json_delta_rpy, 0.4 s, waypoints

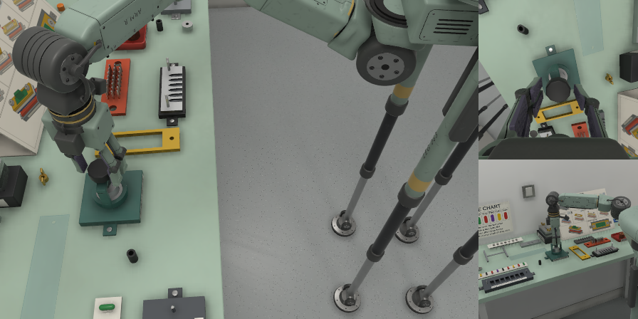R 737 286 110, 0 -1 -100, 99 -15 0, 56. Base. Camera 469 709 759, 4 -58 -82, -100 -7 0

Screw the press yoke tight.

{"arm": {"position": {"x": 0.0, "y": 0.1, "z": 13.3}}, "base": {"forward": 0.1, "left": 0.1, "turn_left": 0.0}}
